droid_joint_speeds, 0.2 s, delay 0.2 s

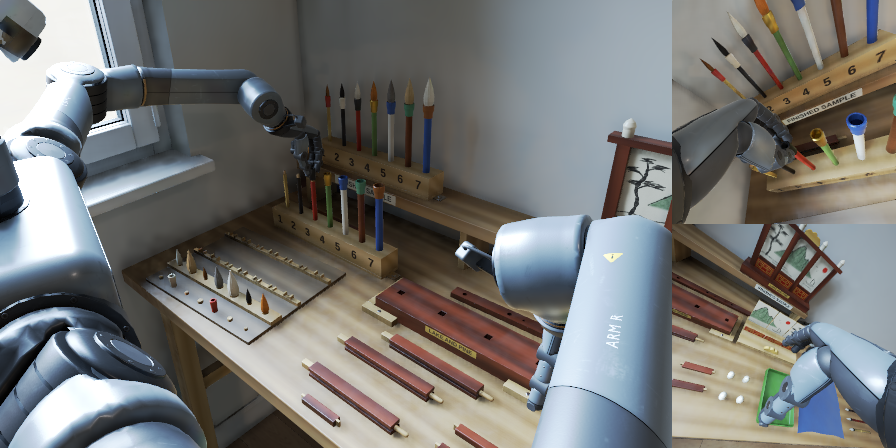R joints 40 93 -31 112 -103 63 -144, 538 -279 263, 0 0 -100, 100 0 0, 96, tips 17 -13 122, 29 106 123, 6 107 125, -18 107 121. L joints 59 92 -71 73 -93 41 -146, 627 528 193, 7 -6 -100, -87 -50 -4, 7, tips 17 -36 123, 25 -61 125, 6 -58 124, -14 -42 56. Torso joints 650. Base. Camera 113 -542 711, 41 77 -49, 87 -49 -5

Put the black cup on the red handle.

[0.00, 0.00, 0.00, -0.01, 0.00, 0.00, -0.01, 0.00, 0.000, 0.000, 0.000, 0.000, 0.000, 0.000, 0.000, 0.000, 0.000, 0.000, 0.000, 0.000, 0.00, -0.02, 0.00, -0.02, -0.01, 0.00, 0.00, 1.00, -0.009, 0.058, 0.018, 0.005, -0.048, 0.016, 0.000, -0.024, 0.009, 0.000, 0.000, 0.000, 0.000, 0.000, 0.000, 0.00]
